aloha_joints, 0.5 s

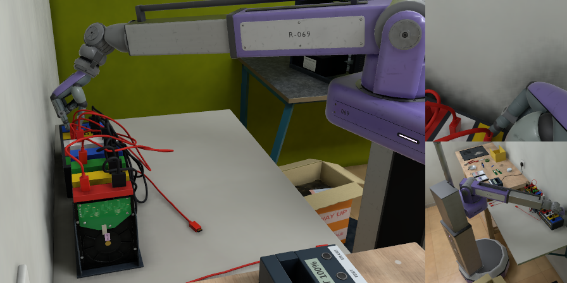R joints 58 82 248 37 -71 -39, 549 -556 106, 3 39 -92, 94 -33 -11, 0, tips 15 35 123, 18 59 122, 7 32 70, -8 28 64, -18 30 57. Torso joints 705. Base. Camera 914 566 604, -52 -74 -43, -82 57 2
[1.011, 1.423, 0.248, 0.638, -1.234, -0.680, 0.00, 0.015, 0.035, 0.123, 0.018, 0.059, 0.122, 0.007, 0.032, 0.070, -0.008, 0.028, 0.064, -0.018, 0.030, 0.057, 0.705, 0.000, 0.000, 0.000]

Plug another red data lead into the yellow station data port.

[1.008, 1.420, 0.251, 0.628, -1.237, -0.673, 0.00, 0.019, 0.059, 0.113, 0.019, 0.043, 0.117, 0.007, 0.032, 0.070, -0.008, 0.029, 0.063, -0.017, 0.030, 0.057, 0.704, 0.000, 0.000, 0.000]
